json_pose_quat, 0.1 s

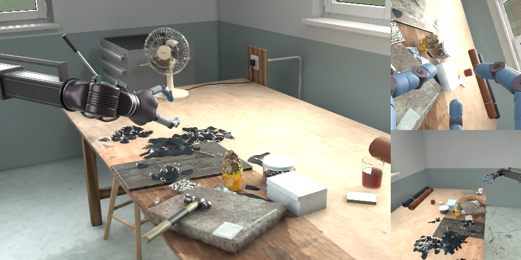R 676 -668 1126, 81 47 -36, 59 -66 47, 56, tips 0 -35 146, 31 18 147, -31 18 147. Camera 206 -1915 1520, 38 87 -32, 91 -41 -3
{"arm": {"position": [0.676, -0.668, 1.126], "rotation": [0.000, -0.713, -0.414, -0.566], "gripper": 0.056, "thumb": [0.000, -0.035, 0.146], "index": [0.031, 0.018, 0.147], "middle": [-0.031, 0.018, 0.147]}}

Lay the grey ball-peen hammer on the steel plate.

{"arm": {"position": [0.676, -0.668, 1.098], "rotation": [0.000, -0.713, -0.413, -0.566], "gripper": 0.055, "thumb": [0.000, -0.036, 0.146], "index": [0.031, 0.018, 0.146], "middle": [-0.031, 0.018, 0.146]}}
